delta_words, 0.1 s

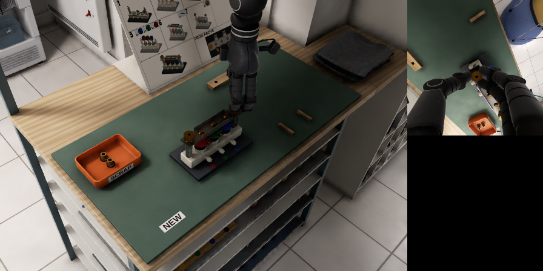R 105 657 753, 0 100 -4, 16 -4 -99, 11, tips 0 -18 176, 15 17 177, -15 16 177. Base. Camera 785, 3 72 69, 100 -4 0

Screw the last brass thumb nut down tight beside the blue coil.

R right 2 cw 24 close 11t500517493i500487495m500487495
